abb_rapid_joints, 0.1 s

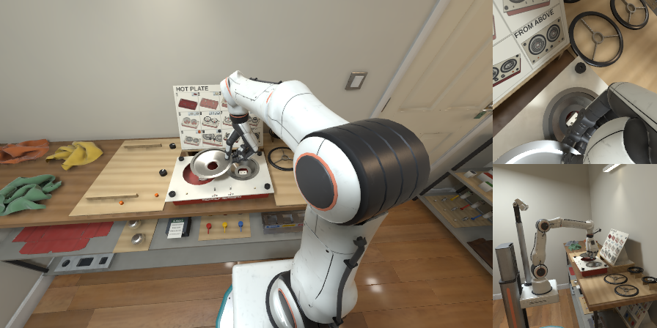R joints -16 7 97 -30 92 70, 545 169 140, -10 55 -83, 13 -82 -56, 0, tips 21 53 176, 33 74 177, 9 75 177, -15 61 81, -31 59 74. Torso joints 432. Base. Head -5 45. Camera 22 150 621, 70 -6 -71, -9 -100 0
MoveAbsJ [-15.7,6.7,96.6,-30.5,92.4,69.5], vmax, fine, tool0;
g_MoveTo 0.4;
Set_thumb [21.2,52.7,176.2];
Set_index [33.0,73.6,177.5];
Set_middle [8.9,75.1,177.0];
Set_ring [-14.7,60.8,80.9];
Set_little [-31.1,58.9,73.8];
Set_torso [432.4];
Set_base [0.0,0.0,0.0];
Set_head [-5.0,45.1];

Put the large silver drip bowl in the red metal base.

MoveAbsJ [-19.9,10.1,93.9,-29.2,91.2,74.0], vmax, fine, tool0;
g_MoveTo 0.0;
Set_thumb [24.2,81.6,164.2];
Set_index [30.0,59.6,171.5];
Set_middle [7.9,63.4,171.0];
Set_ring [-14.9,61.1,80.3];
Set_little [-31.1,58.9,72.8];
Set_base [0.1,-0.1,0.0];
Set_head [-5.0,44.9];
